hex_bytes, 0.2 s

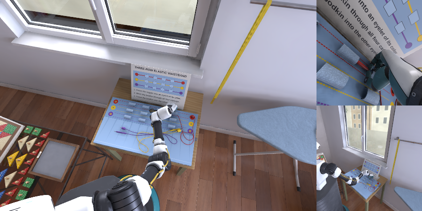R 87 1121 554, 22 98 -5, 23 0 97, 0, tips 18 36 106, 19 54 108, 6 43 74, -10 40 66, -22 39 59. Base. Camera 1118, -1 88 48, 100 1 0

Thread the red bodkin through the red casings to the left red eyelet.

80A80180A800800800FFF7FB80F800800800800800800800800800800800800800800800800
